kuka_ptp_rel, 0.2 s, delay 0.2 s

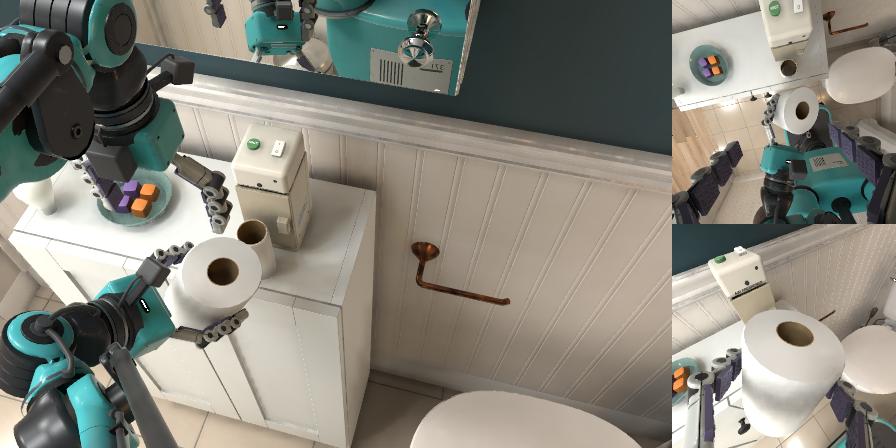R joints -55 26 137 -53 82 109, 490 131 951, 73 -34 -59, -61 -72 -33, 92. L joints -3 4 91 0 90 3, 485 154 1113, 0 0 -100, 0 -100 0, 116. Torso joints 76. Camera 163 -146 1663, 53 17 -83, 27 -96 -3

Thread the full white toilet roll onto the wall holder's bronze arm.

R: PTP_REL {A1 6.07, A2 -3.63, A3 2.63, A4 3.63, A5 -5.30, A6 -1.50}
R: GRIP(87.9)
